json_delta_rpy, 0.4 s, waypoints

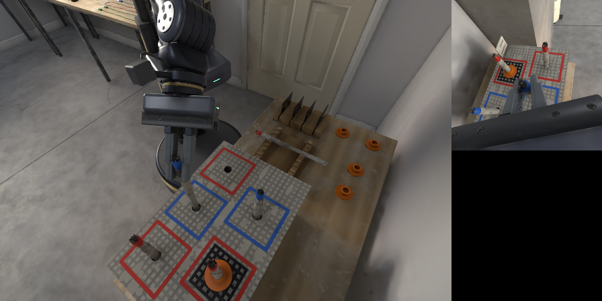R 644 -216 321, 56 -46 -68, -64 -77 0, 14. Base. Camera 850 -227 609, -56 27 -79, 50 86 -6

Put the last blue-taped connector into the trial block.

{"arm": {"position": {"x": 0.1, "y": 0.6, "z": -67.0}, "grip": 0.00}, "base": {"forward": -0.2, "left": 0.0, "turn_left": 0.0}}
